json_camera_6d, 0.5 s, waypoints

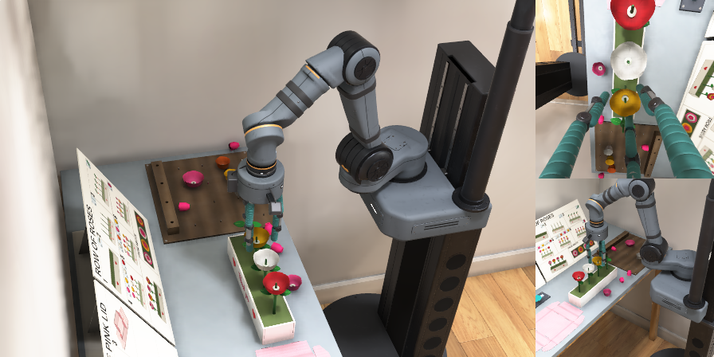R -23 130 1706, -5 77 64, -44 56 -70, 61. Base. Camera 1332, 5 -77 -63
{"arm": {"position": [-0.023, 0.130, 1.706], "rotation": [0.895, 0.317, -0.313, -0.443, 0.559, -0.701], "gripper": 0.061}, "base": [0.000, 0.000, 0.000]}

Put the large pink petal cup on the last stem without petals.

{"arm": {"position": [-0.032, 0.080, 1.704], "rotation": [0.896, 0.313, -0.315, -0.442, 0.557, -0.703], "gripper": 0.068}, "base": [0.000, 0.000, 0.000]}
